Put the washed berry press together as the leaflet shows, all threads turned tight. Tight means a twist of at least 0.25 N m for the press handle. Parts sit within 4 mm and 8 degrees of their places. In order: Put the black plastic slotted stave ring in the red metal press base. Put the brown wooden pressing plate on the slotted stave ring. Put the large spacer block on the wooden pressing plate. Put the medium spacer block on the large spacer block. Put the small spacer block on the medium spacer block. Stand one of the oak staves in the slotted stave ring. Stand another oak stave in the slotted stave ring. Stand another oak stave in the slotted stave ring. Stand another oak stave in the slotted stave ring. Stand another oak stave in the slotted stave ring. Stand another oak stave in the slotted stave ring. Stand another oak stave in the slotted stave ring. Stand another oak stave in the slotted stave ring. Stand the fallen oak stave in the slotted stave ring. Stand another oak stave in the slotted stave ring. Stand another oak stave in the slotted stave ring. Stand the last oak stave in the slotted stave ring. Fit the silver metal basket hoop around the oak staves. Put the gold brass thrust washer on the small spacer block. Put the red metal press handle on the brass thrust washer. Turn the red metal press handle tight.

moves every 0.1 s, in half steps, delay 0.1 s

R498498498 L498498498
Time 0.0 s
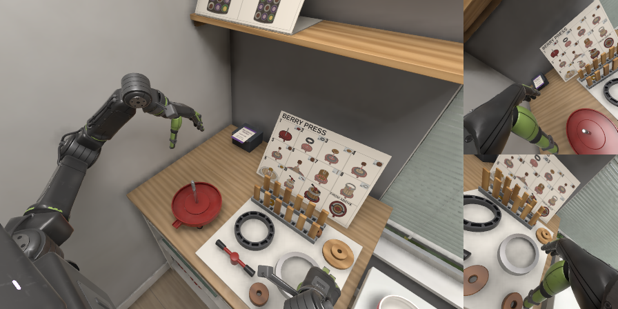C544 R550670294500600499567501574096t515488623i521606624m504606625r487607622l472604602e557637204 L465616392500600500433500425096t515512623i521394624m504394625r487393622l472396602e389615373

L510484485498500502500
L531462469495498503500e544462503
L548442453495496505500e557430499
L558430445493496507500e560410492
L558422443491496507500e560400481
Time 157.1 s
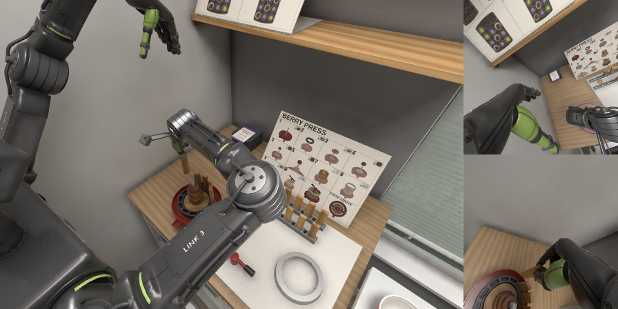C544 R458639392503600501459501591000t516536624i516556625m507545563r490542556l478542551e514584310 L457555403490597479450477416096t515512623i521394624m504394625r487393622l472396602e397553371

R499566496
R498554498
R498544498
R498524498
hold
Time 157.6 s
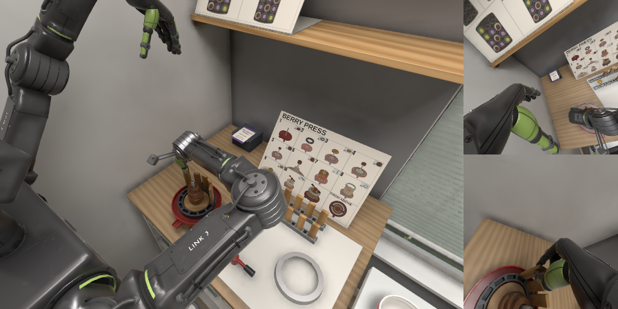C544 R458657392502600501457500590000t516536624i516556625m507545563r490542556l478542551e515592312 L457555402490597479450477416096t515512623i521394624m504394625r487393622l472396602e397553371

hold
hold
hold
R500498498
R502498498
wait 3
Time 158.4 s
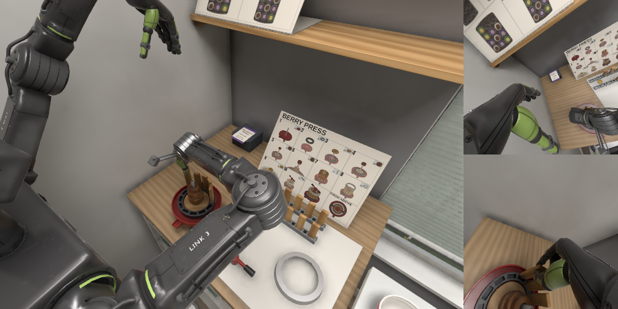C544 R458657392502600501457500590000t516536624i516556625m507545563r490542556l478542551e515593312 L457555403490597479450477416096t515512623i521394624m504394625r487393622l472396602e397553371

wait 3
R503506496500504502500
R507514493500506502500
R507514493500506502500
R503508496
R498506498e497498504
R498506500
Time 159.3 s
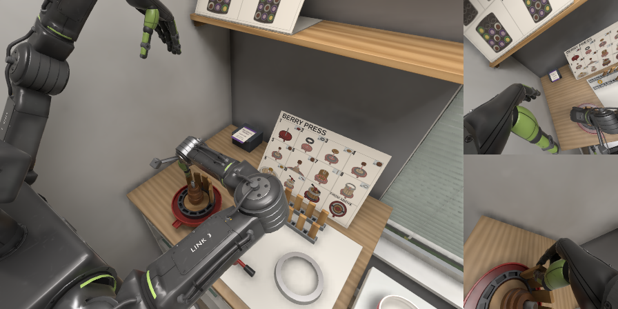C544 R460660391501600501460499592000t516536624i516556625m507545563r490542556l478542551e516594311 L457555402490597479450477416096t515512623i521394624m504394625r487393622l472396602e397553371

R496506499
R498508498
R498510498
R498512498
R498514498
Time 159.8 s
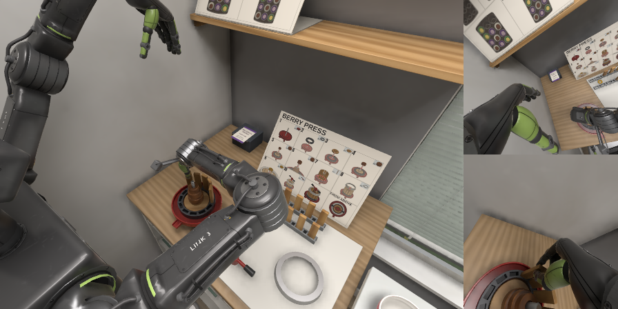C544 R460663391501600501460499592000t516536624i516556625m507545563r490542556l478542551e516594312 L457555403490597479450477416096t515512623i521394624m504394625r487393622l472396602e397553371

R498512498t503509497r499501500
R498510498
R498508498
hold
hold
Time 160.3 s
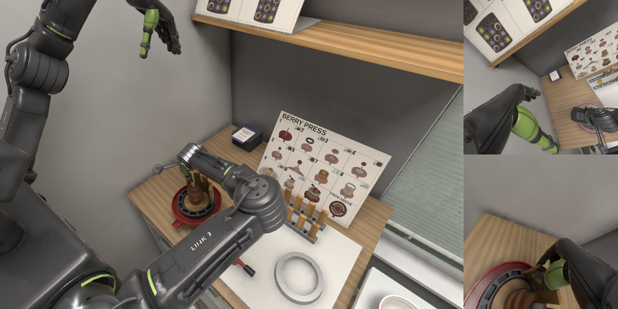C544 R460666391501600501460499592000t517536624i516556625m507545563r490543556l478542551e516596312 L457555403490597479450477416096t515512623i521394624m504394625r487393622l472396602e397553371

R498500498
R498498498t501507498i501493497
Rt500502499i500497499
Rt500499500i500501500
Rt500497500i500503500
Rt501496500i500505500
hold
Rt500498500i499504500m500500502r500499502l500499501
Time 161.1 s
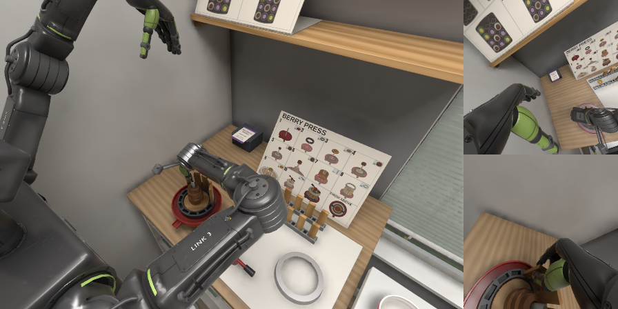C544 R460666391501600501460499592005t516533624i516559625m507545563r490543556l478542551e516596312 L457555403490597479450477416096t515512623i521394624m504394625r487393622l472396602e397553371

Rt499498500i499503500m500499507r500500504l501498505
R500492498t498496500i499505500m500499505r500499505l500499504
R500462498t499496501m500498505r500499503l501498504
R507434497500506498500t499497501m500499504r501497504l501498503
R532434489500520498500m500499504l501499503e509458471
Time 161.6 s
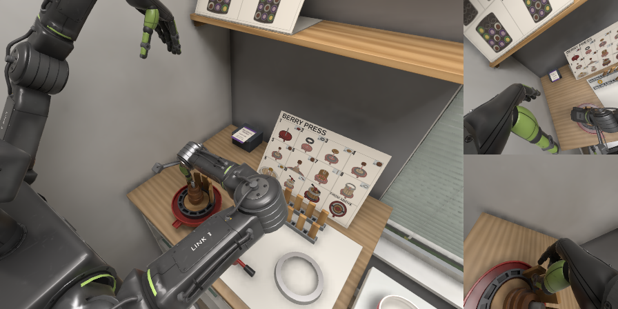C544 R460663391501600501460499592012t515528624i515566625m507544569r490542561l478540555e516595312 L457555403490597479450477416096t515512623i521394624m504394625r487393622l472396602e397553371

R562450480500532500500r500499503e520464455
R587470474500536500500m499500502e529480444
R600488470500536500500m499501502r500500502l500500501e532492440
R606498469500534500500r500501501l500500501e532500438
R604500468500532500500m500501501e528504440
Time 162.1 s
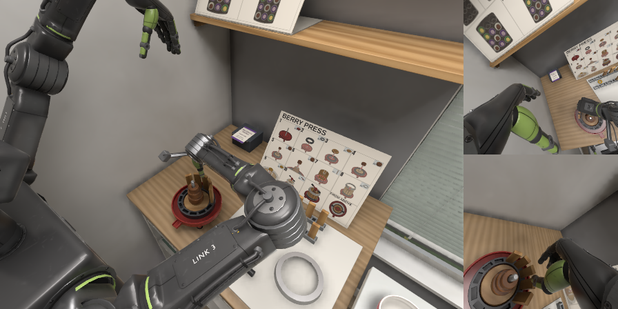C544 R478652386501600501486499599014t515526625i515567625m506543573r490540565l479539558e522587299 L457555402490597479450477416096t515512623i521394624m504394625r487393622l472396602e397553371

R602500468498532500500
R603502466498532498500
R603502466500532498500
R601504464500532500500e516510450
R601506464500530500500e511506455
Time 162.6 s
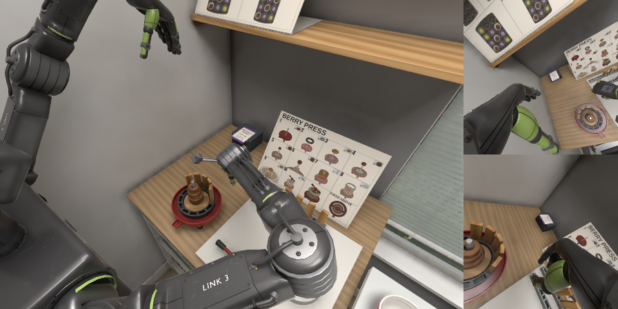C544 R506653377502600501517499599014t515526625i515567625m506543574r490540566l479539559e529590283 L457555402489597479450477416096t515512623i521394624m504394625r487393622l472396602e398553371

R601506464500530500500
R599506463498532500500
R597508463500534500500
R591510466500532500500
R582512467500530500500e503508480
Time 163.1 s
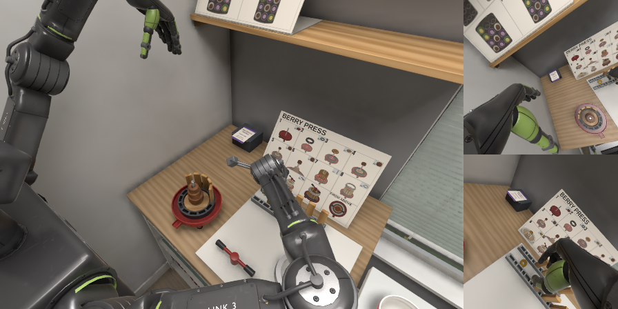C544 R534655367500600500545500589014t515526625i515567625m506543574r490540566l479539559e532593270 L457555402489597479450477416096t515512623i521394624m504394625r487393622l472396602e397553371

R567520472500530500500
R552526478500528500500
R527536486500518500500
R509538495500510500500
R498524500
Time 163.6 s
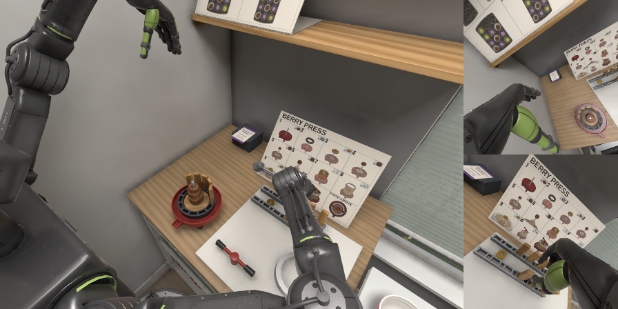C544 R551662361499600500565500576014t515526625i515567625m506543574r490540566l479539559e533597267 L457555402490597479450477416096t515512623i521394624m504394625r487393622l472396602e397553371

R496506499
hold
hold
hold
hold
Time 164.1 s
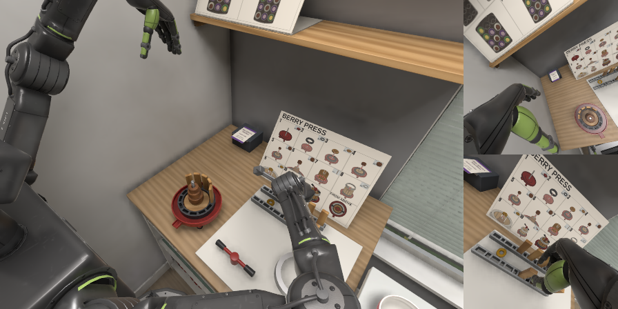C544 R551666361499600500567500574014t515526625i515567625m506543574r490540566l479539559e533598267 L457555402490597479450477416096t515512623i521394624m504394625r487393622l472396602e397553371

hold
hold
hold
R494496501
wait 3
R498512502500500498500
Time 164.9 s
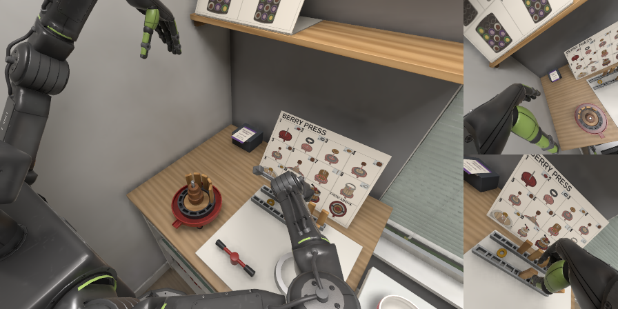C544 R551666361499600500567500574014t515526625i515567625m506543574r490540566l479539559e533598268 L457555402489597479450477416096t515512623i521394624m504394625r487393622l472396602e397553371

R498528502
R498534502
R498530500e500506512
R498526500e500506512
R498518500
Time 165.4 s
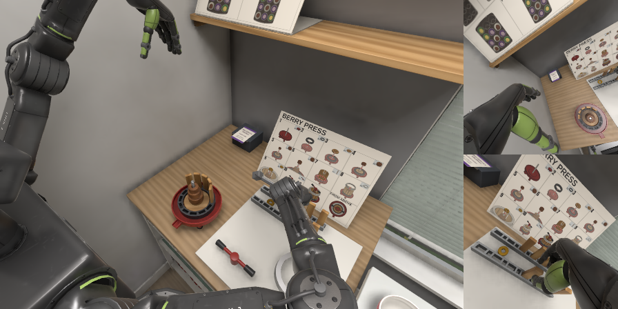C544 R551672361500600500567500574014t515526625i515567625m506543574r490540566l479539559e533600270 L457555402490597479450477416096t515512623i521394624m504394625r487393622l472396602e397553371

R496510499
hold
hold
Rt500506500i500496500
hold
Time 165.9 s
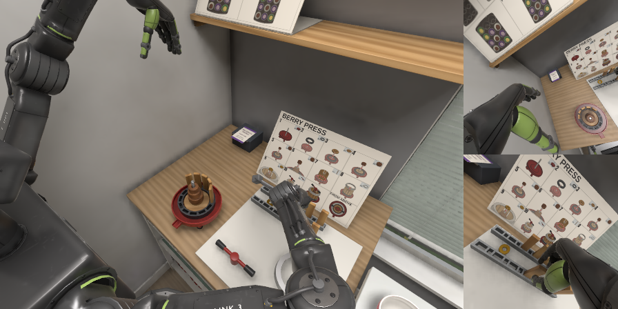C544 R551676361500600500567500574014t515526625i515567625m506543574r490540566l479539559e533601270 L457555402489597479450477416096t515512623i521394624m504394625r487393622l472396602e397553371

Rt500506500i500496500
Rt500505500i500496500
Rt500505500i500496500
Rt500505500i500496500
Rt500505500i501496500
